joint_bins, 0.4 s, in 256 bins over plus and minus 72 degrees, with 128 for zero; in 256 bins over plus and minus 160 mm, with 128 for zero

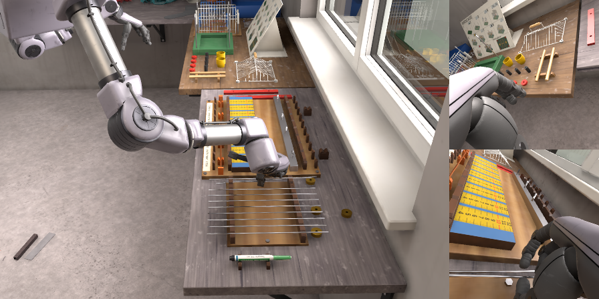R joints -9 39 81 83 -42 -49, 406 -443 12, 9 21 -97, 92 35 16, 3, tips 15 33 109, 22 60 110, 5 43 74, -11 40 66, -27 38 59. L joints 1 27 112 23 -75 10, 487 386 190, 0 0 -100, -100 0 0, 96, tips 15 12 123, 26 -105 124, 5 -106 125, -16 -106 122, -40 -102 103. Torso joints 571. Base. Camera -317 -1133 743, 54 65 -53, 76 -65 -1

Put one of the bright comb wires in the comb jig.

128 128 128 128 128 128 0 128 132 128 128 122 128 128 128 128 128 128 128 128 128 128 128 128 128 128 128 128 255 128 128 128 128 128 128 128 128 128 128 128 128 128 128 128 128 128 128 128
